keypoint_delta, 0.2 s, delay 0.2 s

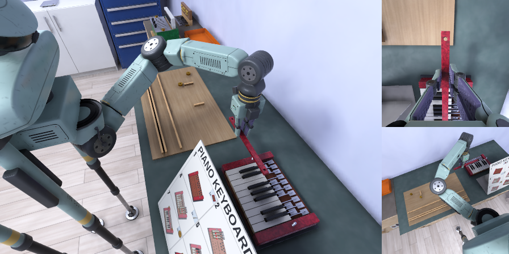R 153 522 461, 0 100 0, 96 0 28, 15. Base. Camera 641, -3 73 68, 100 4 0

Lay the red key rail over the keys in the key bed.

R539499406516501503487501494 B500500500
